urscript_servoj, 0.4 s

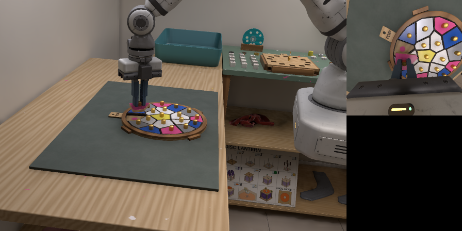R joints -19 41 95 0 44 65, 603 182 76, 0 0 -100, -72 -69 0, 11. Torso joints 511. Camera 269 1085 447, 23 -89 -39, -96 -28 7
servoj([-0.3242, 0.7127, 1.6633, -0.0006, 0.7708, 1.1356])
rq_move(229)
set_torso([0.511])

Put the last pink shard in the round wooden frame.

servoj([-0.2931, 0.7730, 1.6292, -0.0001, 0.7354, 1.3306])
rq_move(254)
